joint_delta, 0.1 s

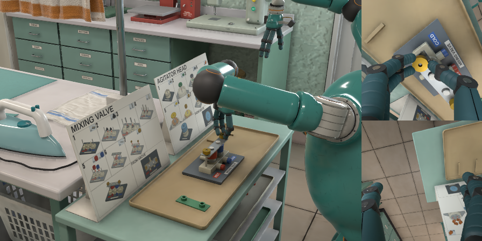R joints -38 147 70 78 127 -99 -57, 452 -273 323, 0 0 -100, 0 100 0, 126, tips 0 -75 146, 12 74 147, -12 74 147. L joints 106 60 -85 112 -79 79 -138, 425 123 108, 2 -2 -100, -85 53 -3, 19, tips 0 18 145, 12 -17 146, -12 -18 146. Torso joints 471. Base. Camera -342 1385 798, 55 -73 -40, -80 -61 0

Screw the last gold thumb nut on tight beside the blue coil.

R498501500500500501499500 L512497479501501488667507t500504500i500496500m500496500 B500500500
